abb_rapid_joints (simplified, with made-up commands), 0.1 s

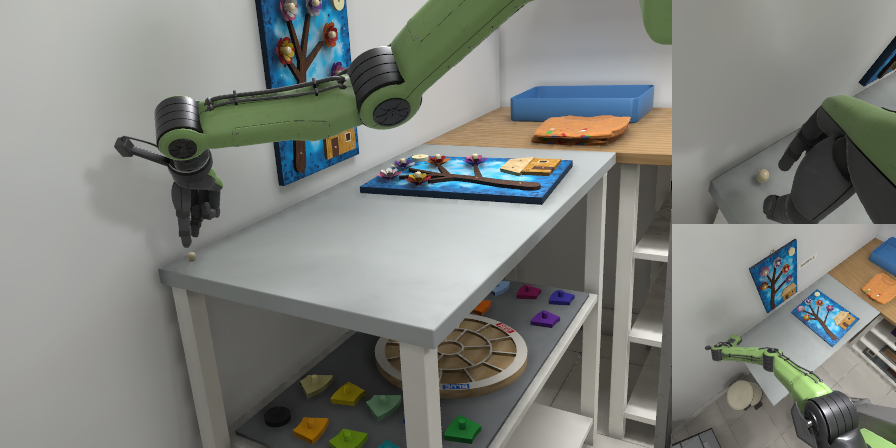R joints 24 43 59 -92 110, 437 -633 55, 15 -11 -98, -61 -79 0, 16, tips 15 25 124, 15 68 125, 6 43 74, -10 40 66. Torso joints 738. Base. Camera 724 342 379, -47 -82 -32, -85 52 -10
MoveAbsJ [24.5,42.8,58.5,-91.7,109.7], v10, fine, tool0;
g_MoveTo 15.6;
Set_thumb [15.1,25.2,124.2];
Set_index [15.5,68.2,125.3];
Set_middle [6.3,43.3,74.1];
Set_ring [-9.9,40.2,66.0];
Set_torso [737.6];
Set_base [0.0,0.0,0.0];

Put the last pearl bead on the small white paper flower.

MoveAbsJ [24.4,43.2,56.1,-90.6,112.7], v200, fine, tool0;
g_MoveTo 15.2;
Set_thumb [15.0,24.7,124.1];
Set_index [15.4,68.2,125.3];
Set_middle [6.4,43.6,73.7];
Set_ring [-9.9,40.4,65.5];
